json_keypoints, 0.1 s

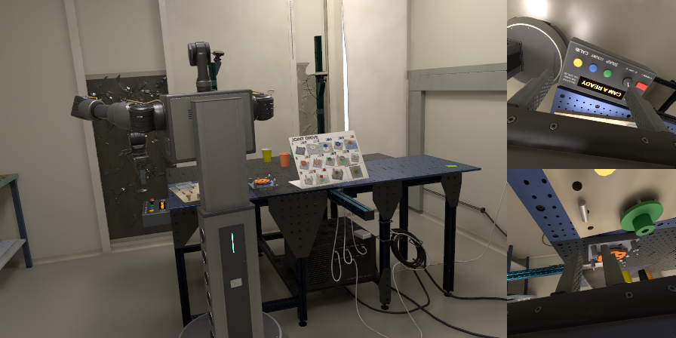R 383 -177 103, 4 -64 -77, 100 6 0, 27. L 412 265 149, 0 0 -100, 100 0 0, 102. Base. Camera -1632 426 574, 92 -34 -20, -36 -93 -7
{"right": {"points": [378.2, -100.5, 194.5, 359.1, -178.9, 102.6, 406.0, -176.1, 102.5]}, "left": {"points": [412.4, 264.7, 268.8, 473.2, 264.7, 148.8, 351.7, 264.7, 148.7]}, "base": [0.0, 0.0, 0.000]}

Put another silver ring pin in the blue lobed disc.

{"right": {"points": [375.4, -80.9, 165.2, 358.1, -166.9, 80.1, 405.0, -163.6, 80.1]}, "left": {"points": [412.6, 265.0, 268.1, 473.3, 265.0, 148.0, 351.8, 265.0, 148.1]}, "base": [-0.2, 0.0, 0.000]}
